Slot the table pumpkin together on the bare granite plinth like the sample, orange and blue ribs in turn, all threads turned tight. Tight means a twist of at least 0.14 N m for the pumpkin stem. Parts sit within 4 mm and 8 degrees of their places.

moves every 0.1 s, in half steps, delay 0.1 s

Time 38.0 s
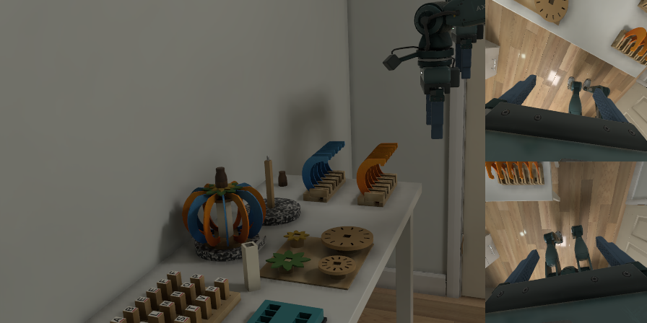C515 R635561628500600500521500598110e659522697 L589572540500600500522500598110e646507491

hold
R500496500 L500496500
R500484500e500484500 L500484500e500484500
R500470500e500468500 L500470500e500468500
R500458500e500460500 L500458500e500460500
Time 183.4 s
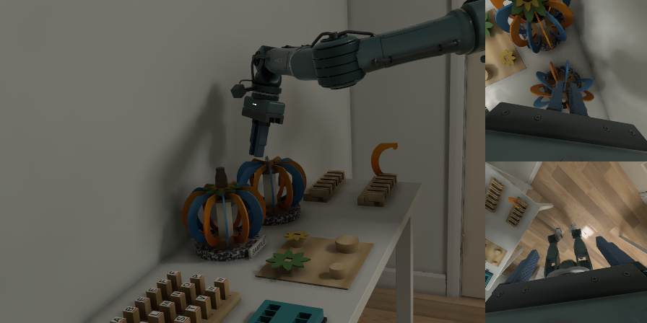C515 R649532619500600500589500546110e718492645 L503588582477597490456499590013e539532517

L593508550499530498500
L595512549501530497500
L593510550501530497500
L592510548501530497500
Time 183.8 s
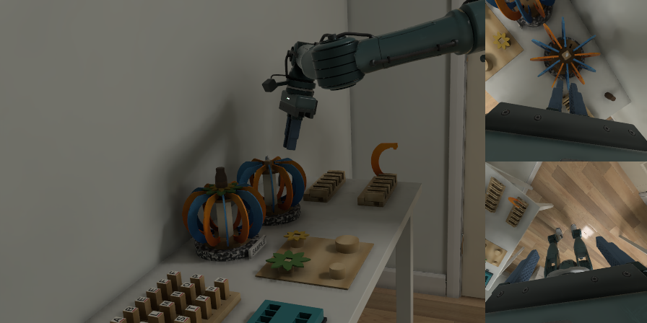C515 R649532619500600500589500547110e718492645 L523590593476597495478499598013e540535522

L592510548501530497500e506510543
L593510550499530498500
L593508550499532498500
L592510548501532497500
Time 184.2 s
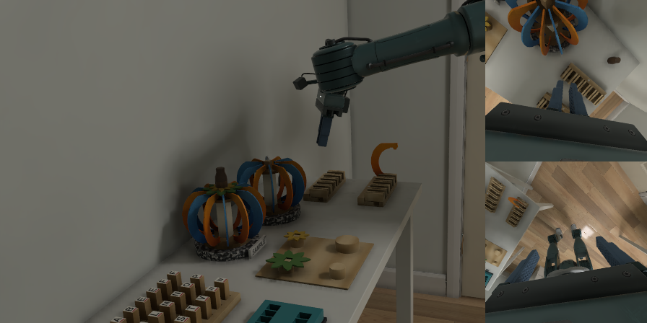C515 R649532619500600500589500547110e718492645 L544592605477597501501500600013e542538533

L592510548502530499500
L595510549500530500500
L593508550499530498500e526508566
L590508548499530498500
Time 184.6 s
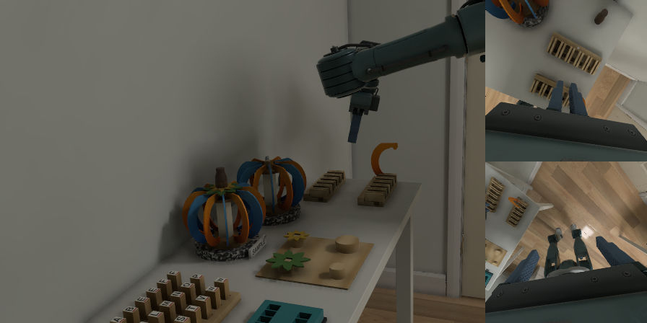C515 R649532619500600500589500547110e718492645 L564595616478597506525500597013e547542547

L576508540501526497500
L556506530502518499500
L531502517500510500500
L510500506
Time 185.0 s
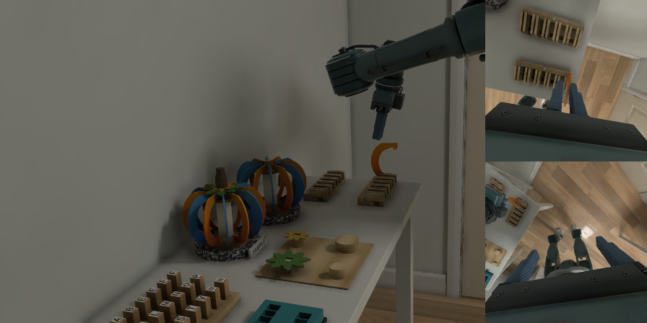C515 R649532619500600500589500547110e718492645 L579596625480598509541500591013e552544556

hold
hold
hold
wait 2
L500518500
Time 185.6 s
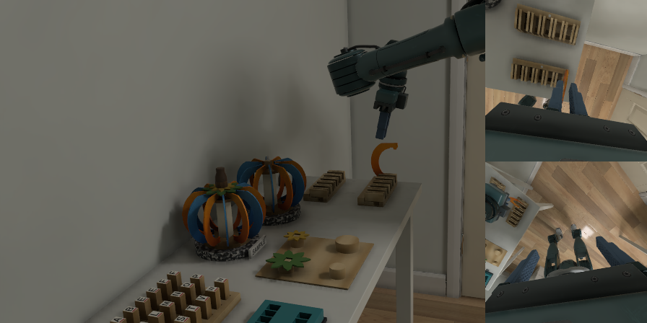C515 R649532619500600500589500547110e718492645 L580596625480598509542500591013e552544556

L503536501
L503540501
L500534500
L500518500
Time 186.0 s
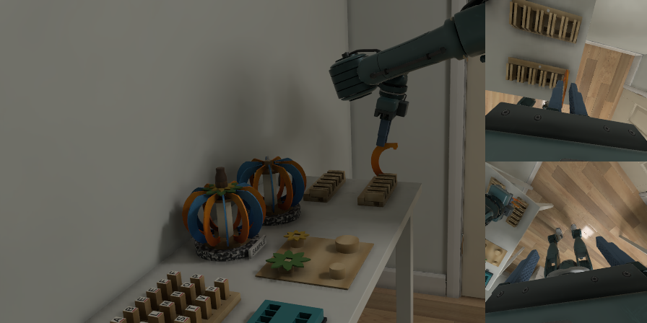C515 R649532619500600500589500546110e718492645 L580603625480598509542500591013e553547556

hold
L500500500
L499500498502500499487
hold
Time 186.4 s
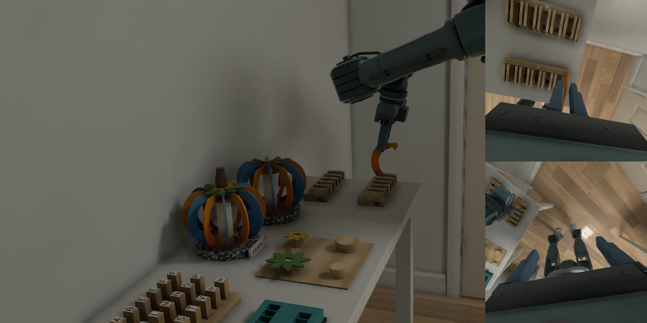C515 R649532619500600500589500546110e718492645 L580604625481598509542500591013e553547555

hold
L501500502
hold
hold
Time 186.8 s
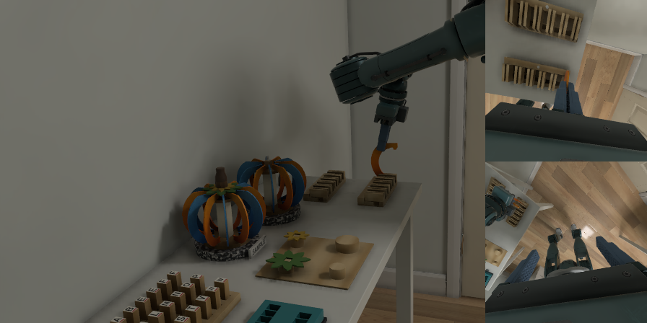C515 R649532619500600500589500547110e718492645 L580604625481598510542499591002e553547555

hold
L500466500
L497430499
L485410495498498501500e483456498
L468408488498494501500e478452490
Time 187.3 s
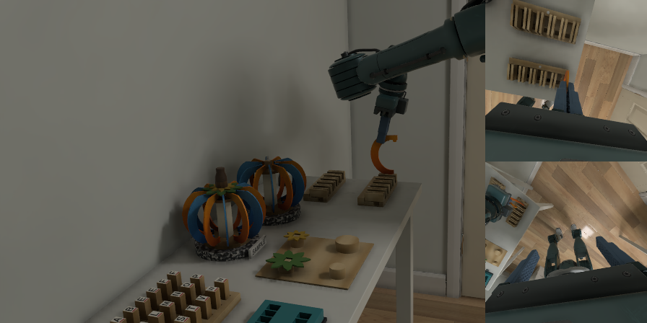C515 R649532619500600500589500547110e718492645 L579594625481598510542499591002e551542555

L443422477500490500500e470458469
L426442467500488500500
L412462463498488501500
L406476461499486503500
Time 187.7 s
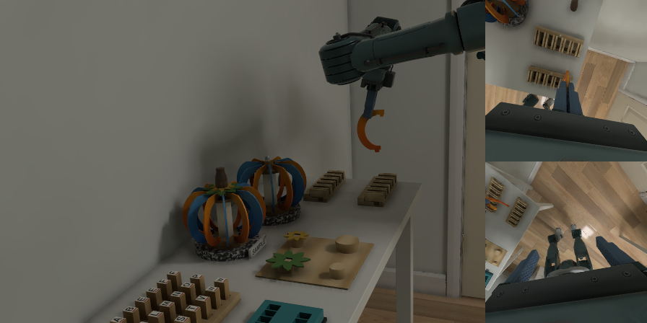C515 R649532619500600499589500547110e718492645 L566579619480598508535499594002e544534546

L403484459501484502500
L403486459501486502500
L403486459501486502500
L404486458499486503500
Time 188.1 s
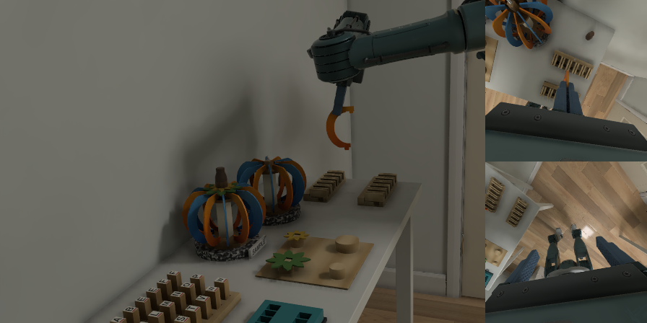C515 R649532619500600499589500547110e718492645 L545575609478597507525499597002e540532532

L403484459499486503500e490478450
L403484459501486502500
L403484459501484502500
L403486459499484503500
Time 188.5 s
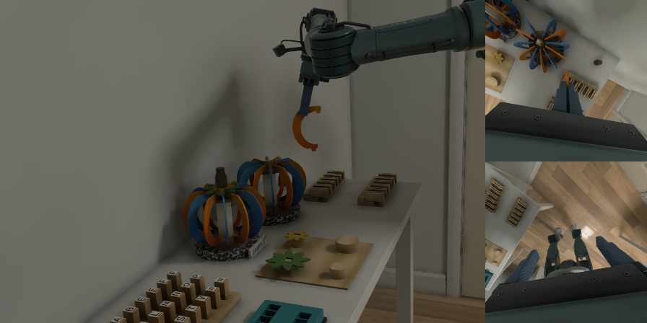C515 R649532619500600500589500547110e718492645 L523571599477597504514499599002e539528522

L404484461499486503500
L403484459501486502500
L404484458501486502500
L407486459499486503500
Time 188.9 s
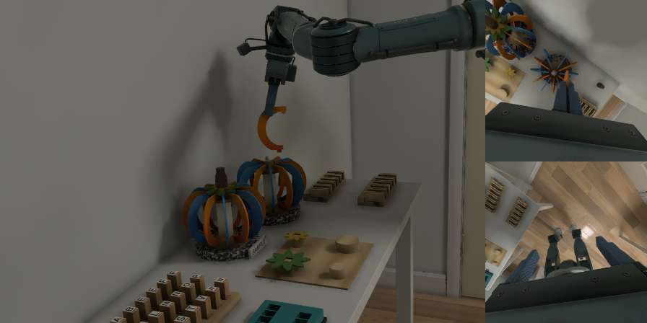C515 R649532619500600500589500547110e718492645 L502568590476597502502499600002e539526518

L426498467499488503500
L449510479499492503500
L473510490
hold
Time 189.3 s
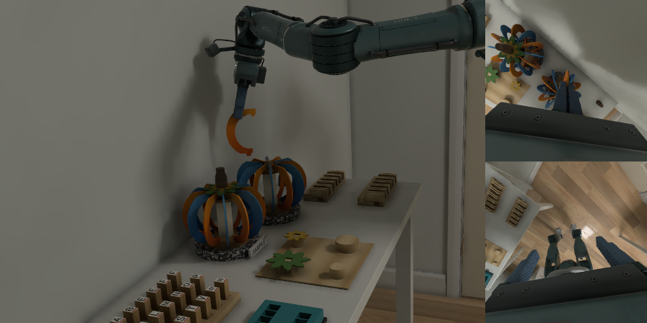C515 R649532619500600500589500547110e718492645 L488568583475597499495499600002e538526519

L500502500
hold
hold
hold
L500526500
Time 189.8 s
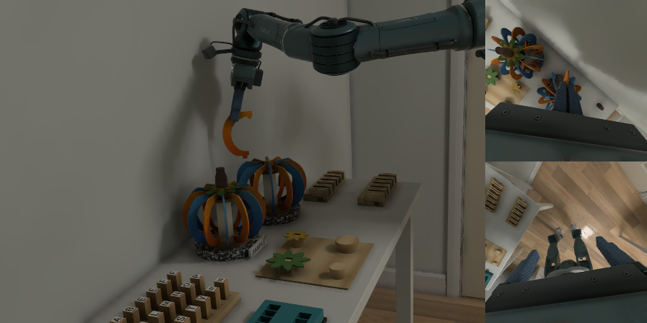C515 R649532619500600500589500546110e718492645 L487568583474597499495499600002e539526519

L501554502e501508495
L503572501
L504580500
L509584499502500499500
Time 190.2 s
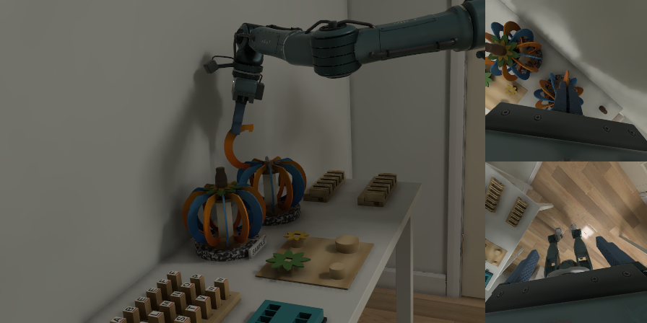C515 R649532619500600500589500547110e718492645 L488581583474597499495499600002e539530518

L513576499
L512558500
L507542500
L503522501
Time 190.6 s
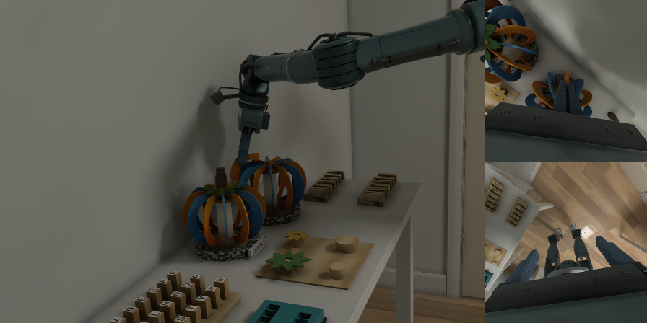C515 R649532619500600500589500547110e718492645 L490596583474597500494499600002e540534518

hold
hold
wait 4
L502506499
L503510501
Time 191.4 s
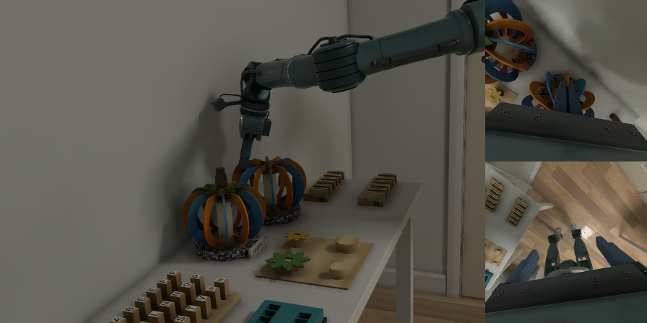C515 R649532619500600500589500547110e718492645 L490597583474597500495499600002e540535518

L501514502
L500514500
hold
hold
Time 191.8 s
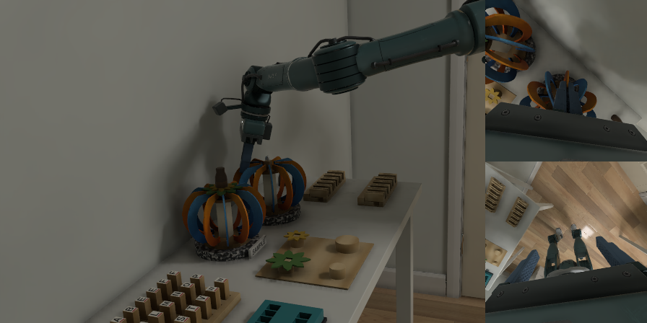C515 R649532619500600500589500547110e718492645 L490600583474597500495499600002e540535519

L500502500
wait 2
L500502500499498498511
hold
L498500501500500500500
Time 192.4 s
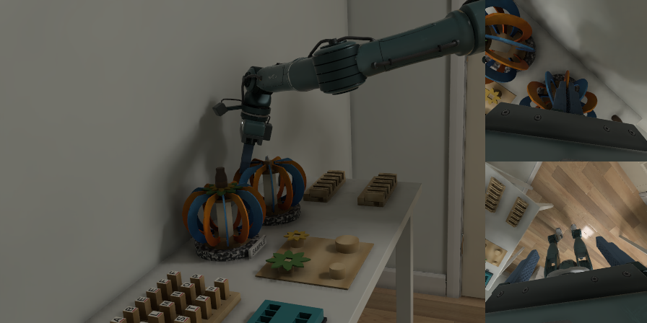C515 R649532619500600500589500547110e718492645 L490600583475597499494499600013e540536519

hold
hold
hold
L501464497
L504432486500502500540
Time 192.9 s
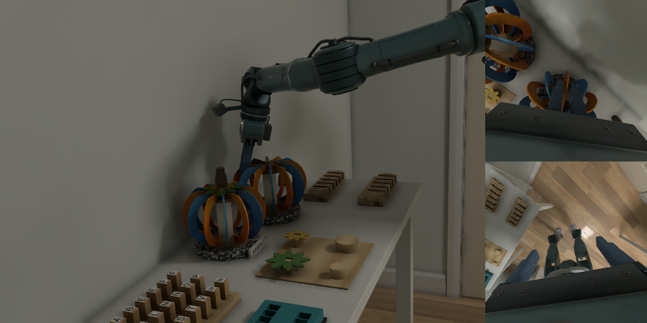C515 R649532619500600500589500547110e718492645 L490600583475597499494499600013e540535518

L511438455500510496540
L520462422499516491540
L524490401498520489540
L525510396498522489540
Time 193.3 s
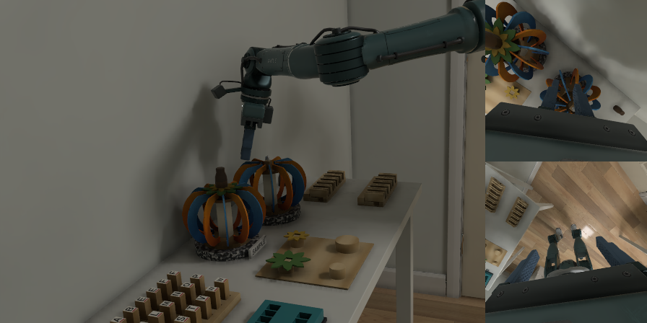C515 R649532619500600499589500547110e718492645 L494588571478598501503499600037e541528502

L527518395498522489540
L527518395498522488540
L526518393498522488532
L526518393497522490500e534454434
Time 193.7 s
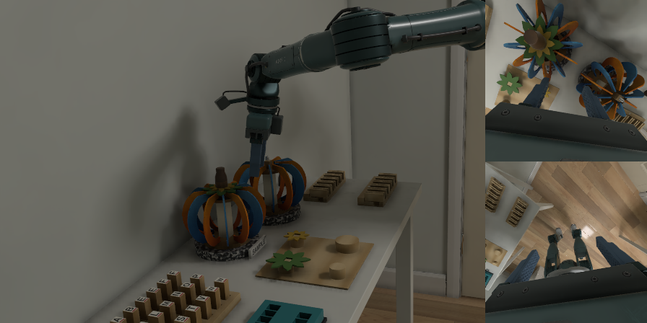C515 R649532619500600499589500547110e718492645 L500592548487599503520500598073e547517483

L526516393497522490500e537462440
L526516393496522489500
L527522395496520489500
L526534400495520491500
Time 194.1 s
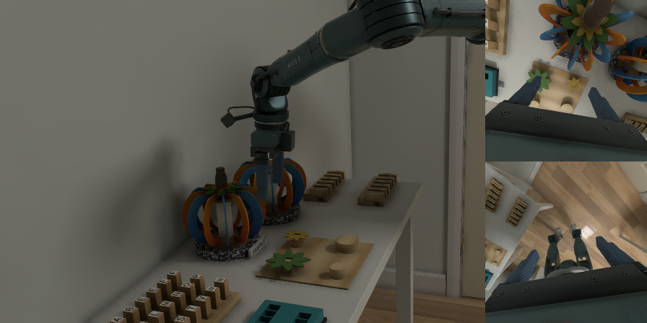C515 R649532619500600499589500547110e718492645 L506596524495600502536500593092e556509471

L519554417496516493500
L515572441497512495500
L507576468498508497500
L502564487
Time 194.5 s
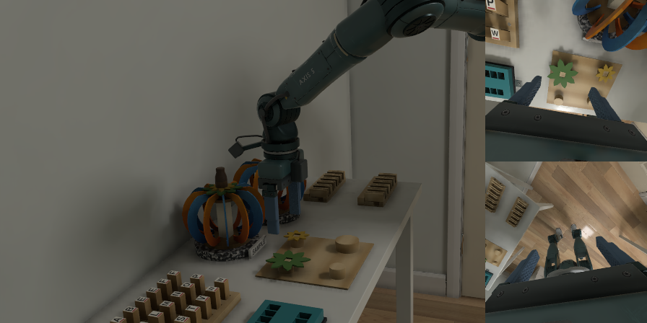C515 R649532619500600499589500546110e718492645 L511609508500600500546500589092e556509471

L501538497
hold
hold
hold
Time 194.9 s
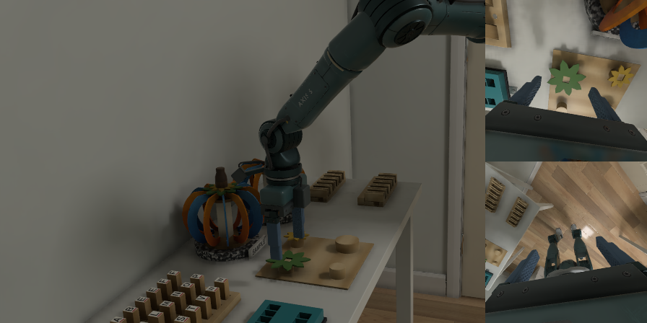C515 R649532619500600500589500546110e718492645 L511616507500600500547500588092e554510473

L500500500
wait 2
L498516501
L497530502
L497534502
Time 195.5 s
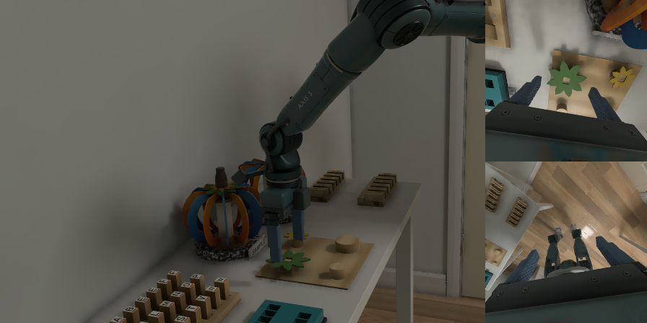C515 R649532619500600500589500547110e718492645 L510619508500600500547500588092e553512475

L498528501
L502516499
hold
L500500500
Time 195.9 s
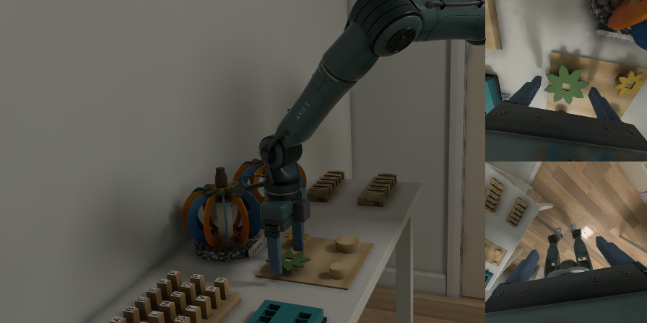C515 R649532619500600500589500547110e718492645 L510623508500600500547500588092e551514476

L500500500500500500476
hold
hold
hold
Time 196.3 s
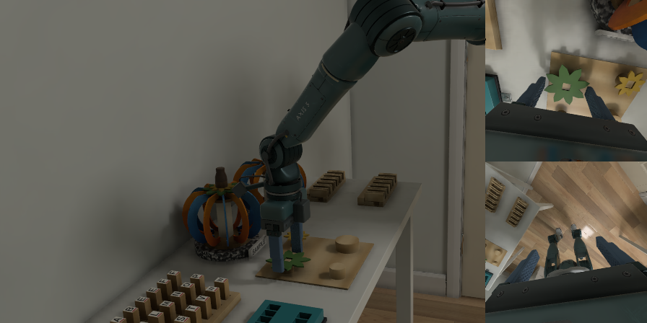C515 R649532619500600500589500547110e718492645 L510623508500600500547500588072e551514476

hold
hold
L498500501500500500496
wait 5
L500464500
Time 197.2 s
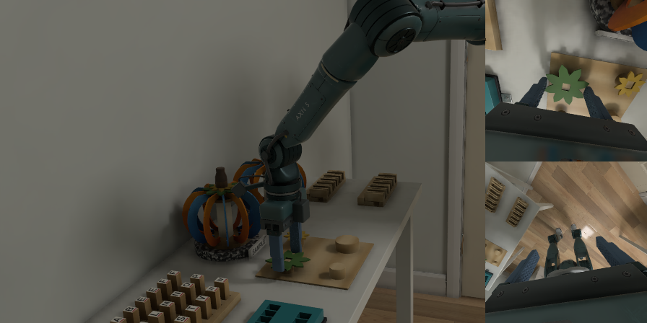C515 R649532619500600500589500547110e718492645 L510623508500600500547500588071e551514477

L499426503
L501406513e530470464
L499402531e525480472
L497416555500500500500e508494491
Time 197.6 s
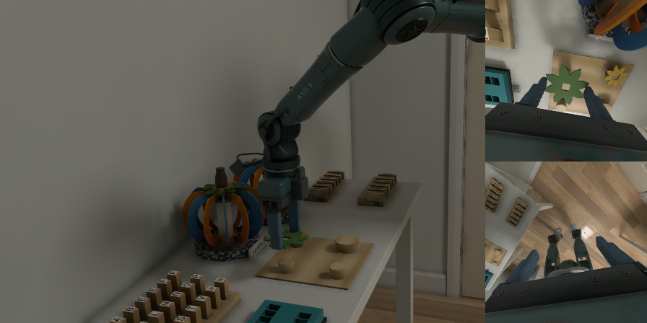C515 R649532619500600500589500546110e718492645 L510607510500600500547500588071e557508470

L496436581
L495460600
L495478609500498500500
L494486610
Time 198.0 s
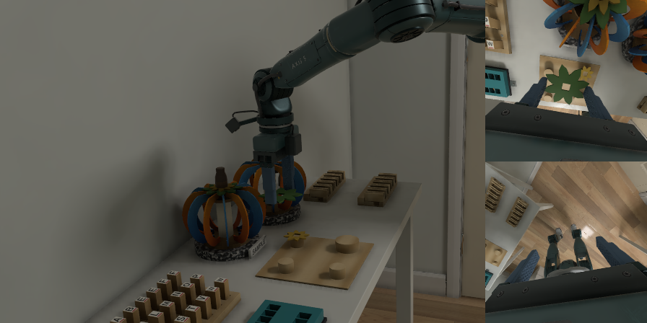C515 R649532619500600500589500547110e718492645 L509594528500600500547500588071e552512476

L495486609
L496486610
L495486611500498500500
L495486609
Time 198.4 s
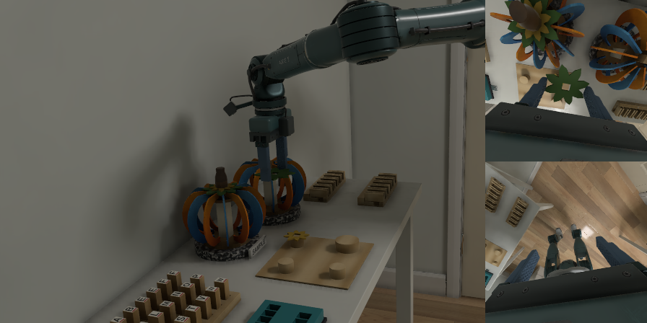C515 R649532619500600500589500547110e718492645 L507591553500600500546500589071e543523492

L495484609
L494484607
L495488600
L497506571
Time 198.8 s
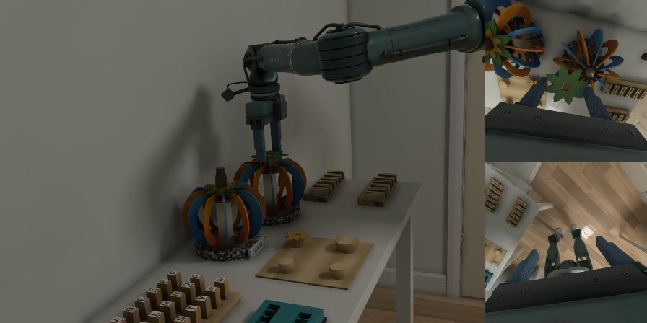C515 R649532619500600500589500547110e718492645 L506587576500600500545500589071e539531512

L500520539e500510537
L499518514e499498514
Le499498503
L500500500500498500500
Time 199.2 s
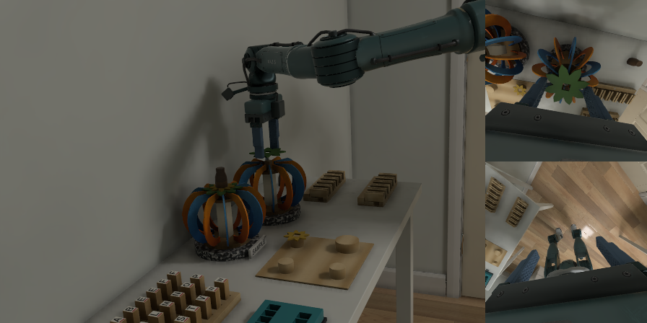C515 R649532619500600500589500547110e718492645 L505590584500600500545500589071e539532518

hold
hold
hold
hold
L502510499
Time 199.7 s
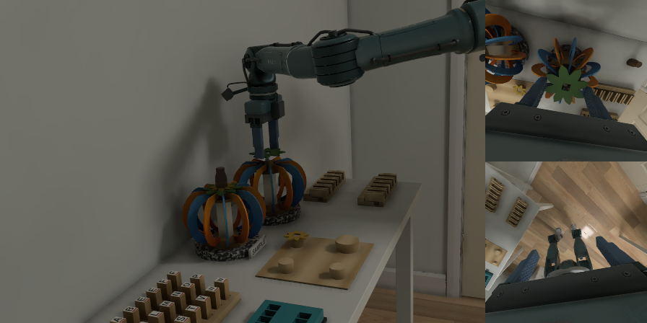C515 R649532619500600500589500547110e718492645 L505590584500600500544500590071e539532518

L502520499502502499500
L500520500
L500516500
L500514500
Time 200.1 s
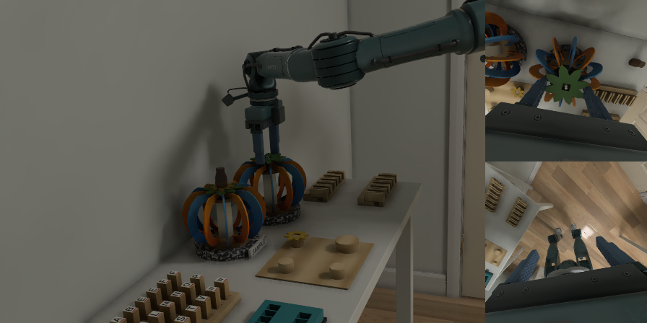C515 R649532619500600500589500547110e718492645 L505594584500600501545499589071e539533518

L500512500
L500508500
hold
hold
L500502500499500498513
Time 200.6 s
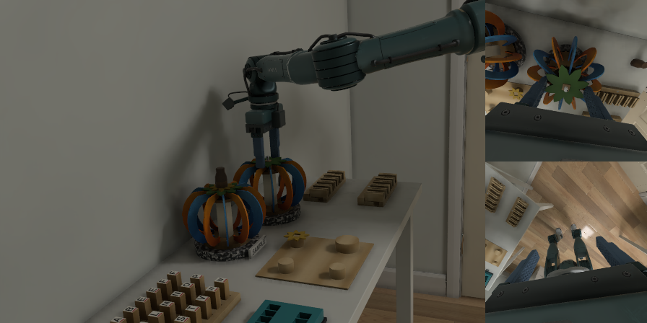C515 R649532619500600500589500547110e718492645 L505595584500600500545500589071e539534518

hold
hold
hold
hold
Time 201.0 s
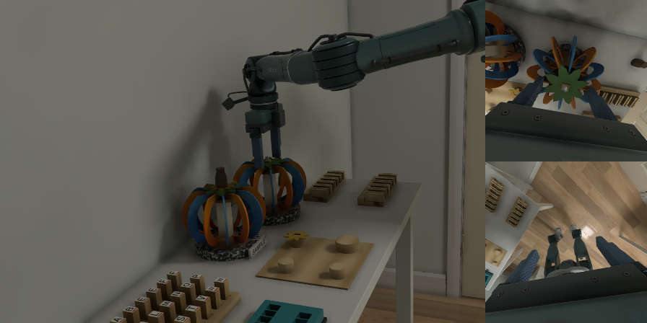C515 R649532619500600500589500547110e718492645 L505595584501600500545500589084e539534518

hold
L503476482
L508456461500498500480
L514464432
L519488408500498500500
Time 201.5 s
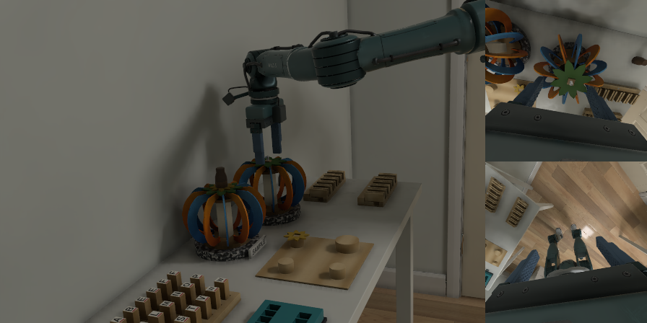C515 R649532619500600499589500547110e718492645 L507590578500600500545500590075e540530509

L522500398500498500500
L523500395500498500500
L523500395500496500500
L522508398
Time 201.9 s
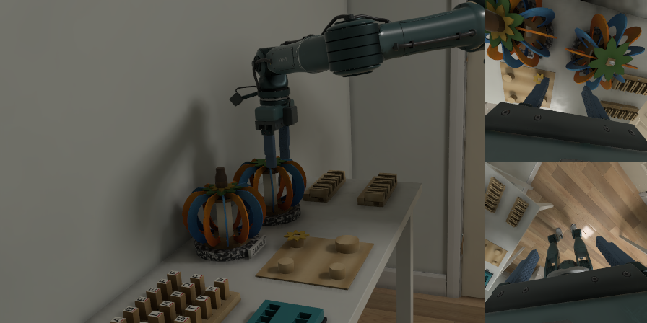C515 R649532619500600499589500547110e718492645 L512589556499600500543500590064e545520487

L521532407
L516558424499498498500
L510582453
L506594478
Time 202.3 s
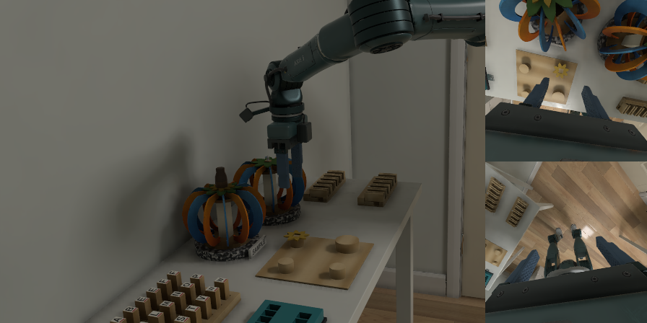C515 R649532619500600499589500546110e718492645 L517598537500600500541500591064e550513479

L502586492
L501566497
L500536500
hold
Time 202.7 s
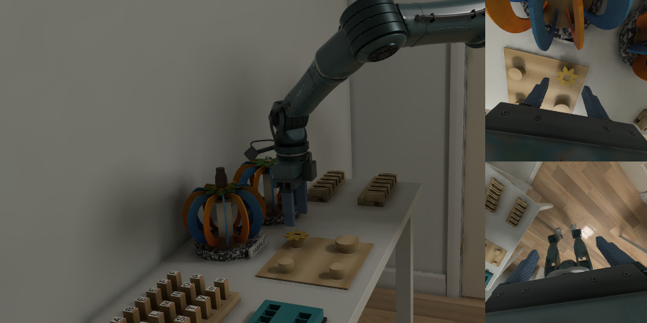C515 R649532619500600500589500547110e718492645 L517615536500600500541500591064e547518483

L500500500
hold
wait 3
L498514501
L497530502
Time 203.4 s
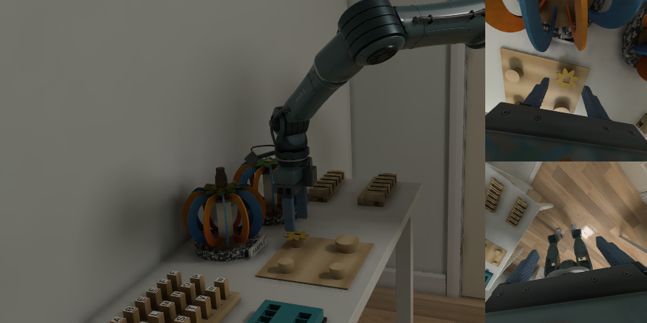C515 R649532619500600500589500547110e718492645 L517616536500600500541500591064e547519483

L498534501
L501528502
L500516500501500502500
hold
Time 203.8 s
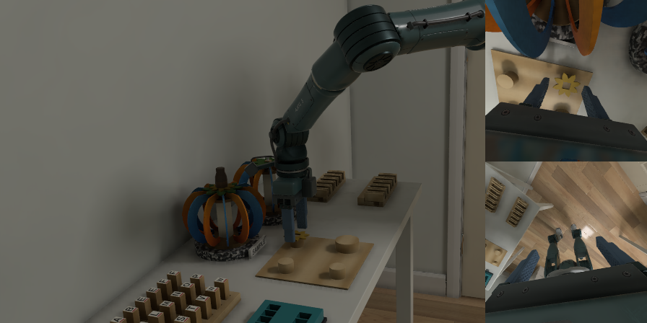C515 R649532619500600500589500547110e718492645 L516623536500600500541500591064e546521486

hold
L500500500500500500482
hold
hold
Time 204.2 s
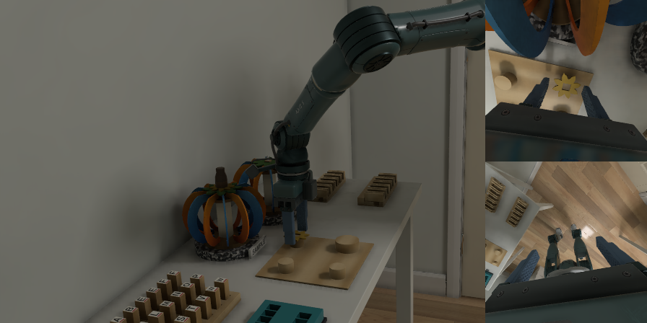C515 R649532619500600500589500547110e718492645 L516623536499600500541500591059e546521486

hold
hold
hold
L500466500500500500496
L499430505
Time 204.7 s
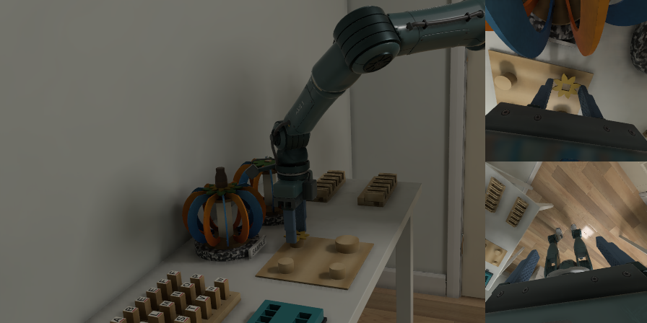C515 R649532619500600500589500547110e718492645 L516622536499600500542500591049e546520484

L496410516
L493408532
L488420555
L484436576500502500500
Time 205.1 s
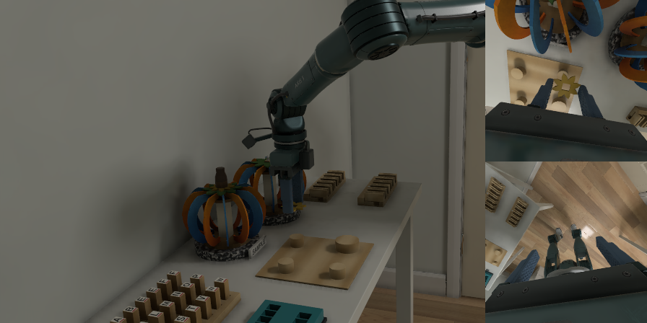C515 R649532619500600500589500547110e718492645 L515603541499600500541500591049e548517482

L480454590500504500500
L478466598
L480472601500502500500e473538582
L479474600
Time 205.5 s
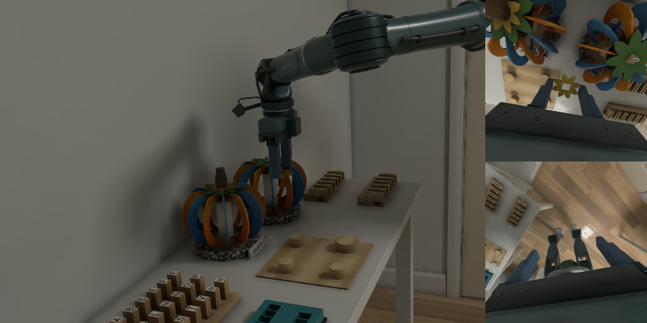C515 R649532619500600500589500547110e718492645 L511593561500600500543500590049e542526497

L478472598501502502500
L482480589
L488498564500502500500
L493516536
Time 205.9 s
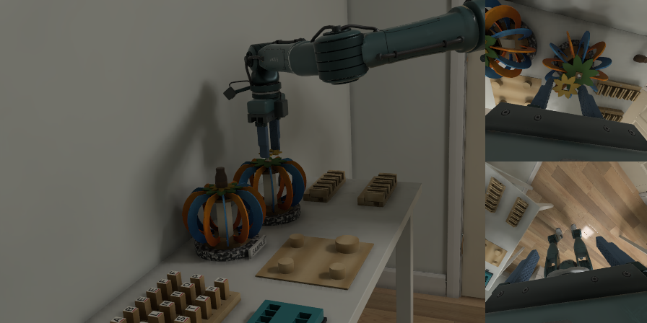C515 R649532619500600500589500547110e718492645 L506588581500600500544500590049e539531515

L496514514
L499506503
hold
hold
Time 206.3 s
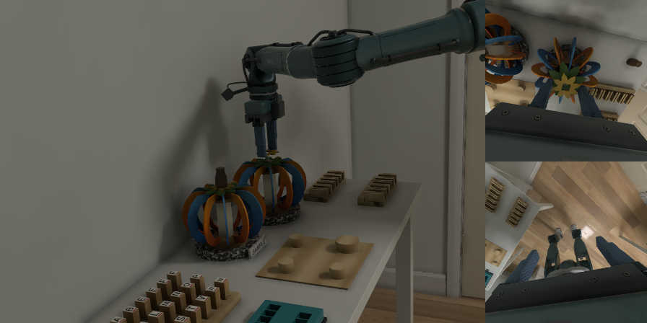C515 R649532619500600500589500547110e718492645 L505590584500600500545500589049e539532518

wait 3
L500512500
L500522500
L500522500
L500516500
